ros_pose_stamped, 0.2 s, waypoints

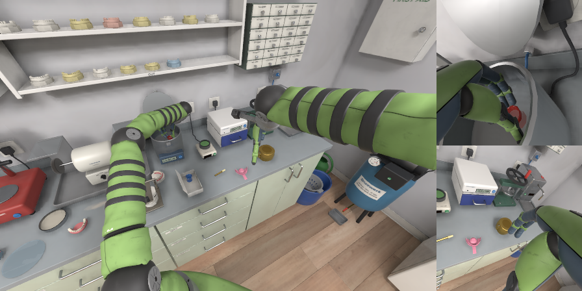R 520 41 348, 0 0 -100, 100 0 0, 118, tips 15 -28 141, 23 110 144, 6 110 144. L 740 575 102, -8 9 -99, -4 -100 -9, 43, tips 15 -12 147, 23 -70 144, 6 -70 144. Camera 54 29 745, 72 24 -65, 32 -95 0
right_pose: {position: {x: 0.5197, y: 0.0407, z: 0.3477}, orientation: {x: 0.707, y: 0.707, z: -0.001, w: 0.000}}
right_gripper: {position: 0.1181}
right_thumb: {thumb_x: 0.0151, thumb_y: -0.0277, thumb_z: 0.1408}
right_index: {index_x: 0.0232, index_y: 0.1102, index_z: 0.1438}
right_middle: {middle_x: 0.0062, middle_y: 0.1104, middle_z: 0.1438}
left_pose: {position: {x: 0.7403, y: 0.5754, z: 0.1018}, orientation: {x: -0.998, y: 0.020, z: 0.042, w: 0.045}}
left_gripper: {position: 0.0432}
left_thumb: {thumb_x: 0.0146, thumb_y: -0.0117, thumb_z: 0.1465}
left_index: {index_x: 0.0230, index_y: -0.0700, index_z: 0.1437}
left_middle: {middle_x: 0.0064, middle_y: -0.0698, middle_z: 0.1439}

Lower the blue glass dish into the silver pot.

right_pose: {position: {x: 0.5194, y: 0.0402, z: 0.3476}, orientation: {x: 0.707, y: 0.707, z: -0.001, w: 0.000}}
left_pose: {position: {x: 0.7401, y: 0.5754, z: 0.1577}, orientation: {x: -0.998, y: 0.020, z: 0.041, w: 0.046}}
left_gripper: {position: 0.0433}
left_thumb: {thumb_x: 0.0146, thumb_y: -0.0121, thumb_z: 0.1466}
left_index: {index_x: 0.0235, index_y: -0.0698, index_z: 0.1437}
left_middle: {middle_x: 0.0064, middle_y: -0.0699, middle_z: 0.1439}
